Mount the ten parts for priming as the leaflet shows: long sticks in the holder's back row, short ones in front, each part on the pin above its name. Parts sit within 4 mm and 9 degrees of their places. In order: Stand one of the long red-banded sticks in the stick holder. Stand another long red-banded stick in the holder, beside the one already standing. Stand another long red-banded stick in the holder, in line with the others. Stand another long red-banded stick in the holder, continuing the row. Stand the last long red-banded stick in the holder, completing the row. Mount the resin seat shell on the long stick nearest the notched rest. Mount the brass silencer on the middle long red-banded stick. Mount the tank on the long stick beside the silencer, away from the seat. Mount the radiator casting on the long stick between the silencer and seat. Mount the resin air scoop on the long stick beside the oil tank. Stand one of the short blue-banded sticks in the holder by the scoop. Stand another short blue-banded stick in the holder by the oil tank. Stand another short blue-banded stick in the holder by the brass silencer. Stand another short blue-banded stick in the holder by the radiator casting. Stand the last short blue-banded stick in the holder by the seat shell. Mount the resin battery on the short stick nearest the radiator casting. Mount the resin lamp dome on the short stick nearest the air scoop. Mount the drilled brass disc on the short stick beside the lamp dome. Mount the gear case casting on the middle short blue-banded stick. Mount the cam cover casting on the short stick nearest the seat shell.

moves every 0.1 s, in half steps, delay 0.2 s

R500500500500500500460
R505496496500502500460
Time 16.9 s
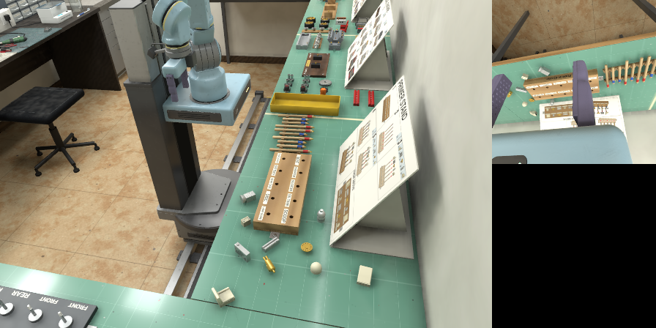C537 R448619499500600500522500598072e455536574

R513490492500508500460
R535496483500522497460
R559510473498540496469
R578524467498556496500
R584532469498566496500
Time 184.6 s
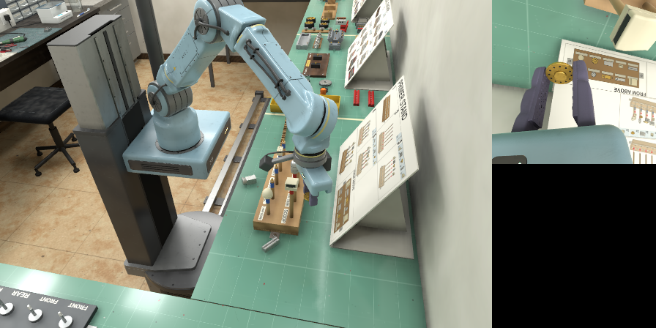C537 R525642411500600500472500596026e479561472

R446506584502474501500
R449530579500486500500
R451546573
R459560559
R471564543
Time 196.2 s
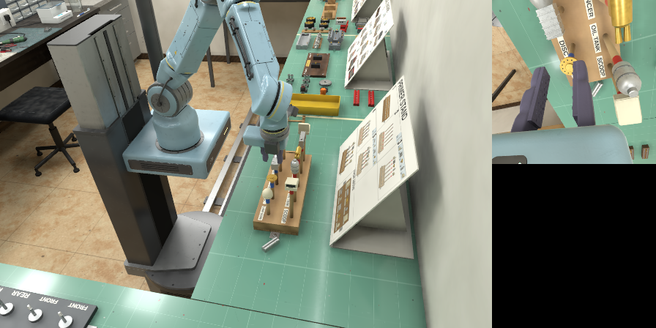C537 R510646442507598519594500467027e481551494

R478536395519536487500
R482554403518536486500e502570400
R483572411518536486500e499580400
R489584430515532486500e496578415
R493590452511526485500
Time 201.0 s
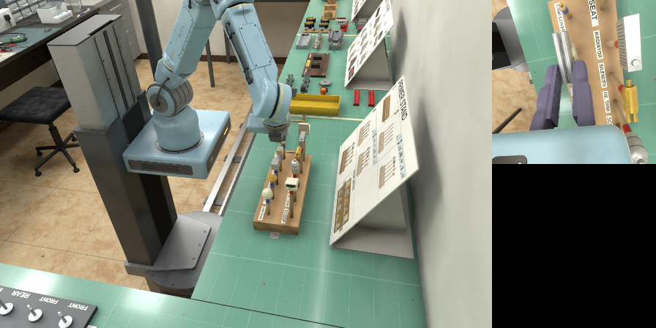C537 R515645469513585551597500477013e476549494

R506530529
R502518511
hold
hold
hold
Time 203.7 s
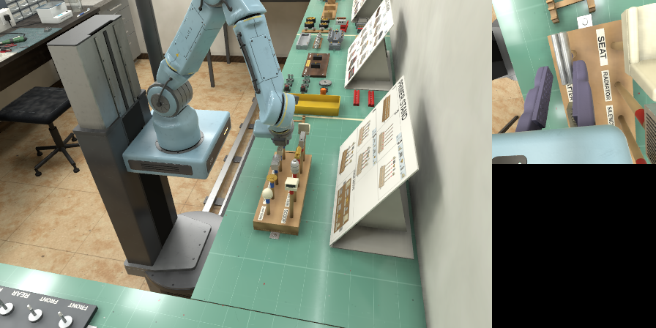C537 R518658481513585552597499477023e482551497

R503490500
R498478499
R487466498
R455450494
R421442489
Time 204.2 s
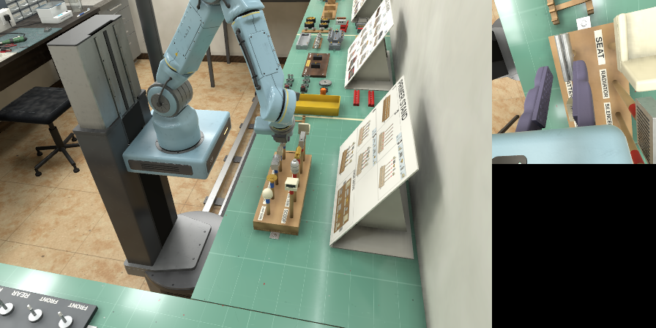C537 R518654481513585552597499477023e481550498

R396440486501510498500
R385446485500522500500
R380450484500530500500
R379452483500534500500
R380454481502536501500
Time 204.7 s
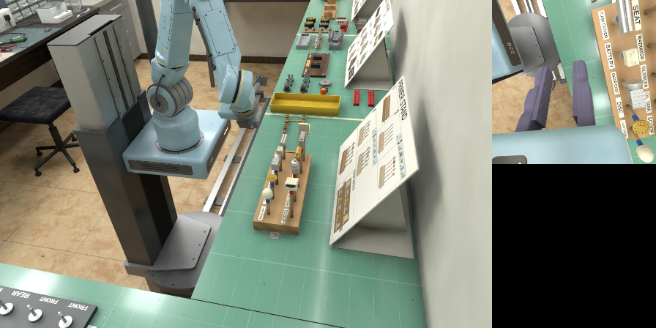C537 R493639477519585549594498466023e459539502

R377454482502536501500
R383458484502532501500
R399464485499526502500
R424472489499518502500
R452482492502508501500
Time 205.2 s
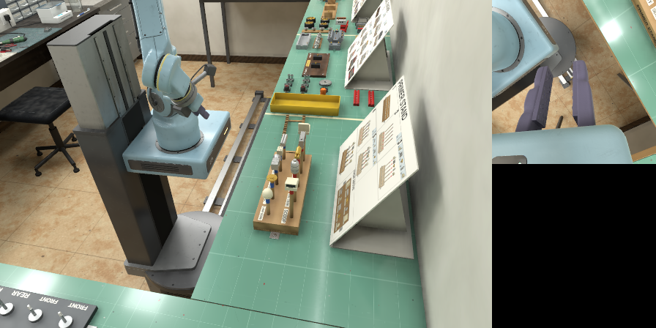C537 R461627472534584541579498438023e431533513

R479492495502502501500
hold
hold
hold
hold
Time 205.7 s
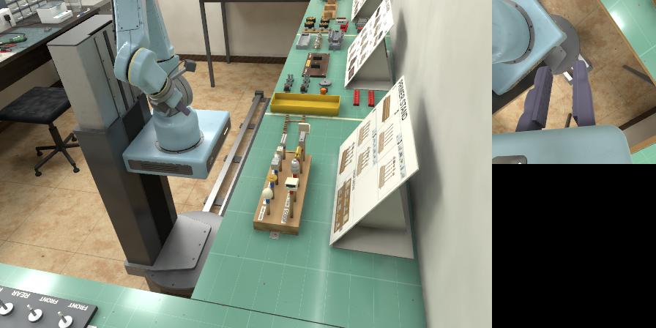C537 R452623471536585539575499434023e424533517

hold
hold
hold
hold
hold
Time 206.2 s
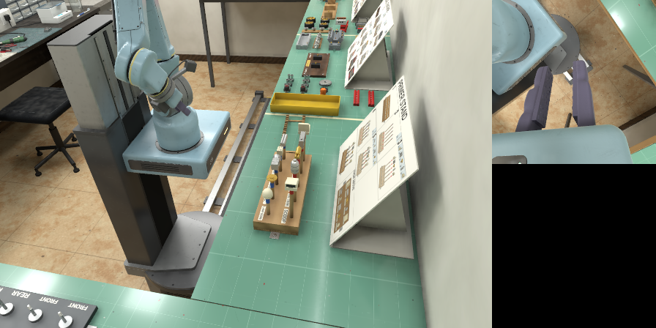C537 R452623471536585539575499434023e425533517

hold
hold
hold
hold
hold
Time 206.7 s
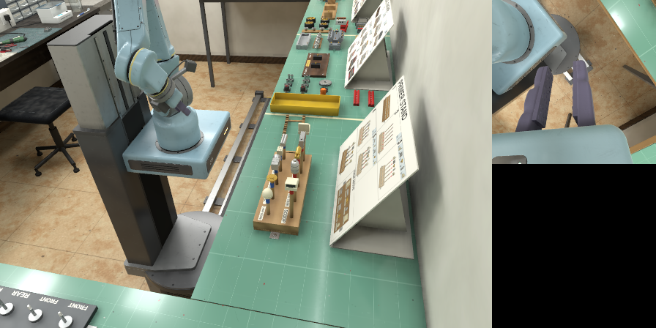C537 R452623471536585539575499434023e425533517

done
